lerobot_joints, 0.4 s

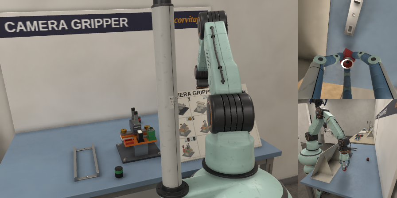R joints 20 37 96 3 42 -6, 491 -185 65, 0 0 -100, 96 -27 0, 26, tips 0 -19 146, 19 10 146, -20 11 146. Torso joints 301. Base. Camera -625 420 574, 92 -26 -30, -29 -96 -4
{"j1.pos": 20.1, "j2.pos": 37.1, "j3.pos": 95.5, "j4.pos": 2.7, "j5.pos": 41.9, "j6.pos": -6.0, "grip.pos": 18, "thumb_x.pos": 0.0, "thumb_y.pos": -19.0, "thumb_z.pos": 145.5, "index_x.pos": 18.9, "index_y.pos": 10.4, "index_z.pos": 146.3, "middle_x.pos": -20.0, "middle_y.pos": 10.7, "middle_z.pos": 146.0, "t1.pos": 301.2, "forward.pos": 0.0, "left.pos": 0.0, "turn_left.pos": 0.0}

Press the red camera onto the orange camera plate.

{"j1.pos": 20.1, "j2.pos": 36.8, "j3.pos": 95.4, "j4.pos": 2.7, "j5.pos": 42.3, "j6.pos": -6.0, "grip.pos": 8, "thumb_x.pos": 0.0, "thumb_y.pos": -2.2, "thumb_z.pos": 137.5, "index_x.pos": -6.1, "index_y.pos": -2.6, "index_z.pos": 131.3, "middle_x.pos": 6.0, "middle_y.pos": -0.3, "middle_z.pos": 132.0, "t1.pos": 301.2, "forward.pos": 0.0, "left.pos": 0.0, "turn_left.pos": 0.0}
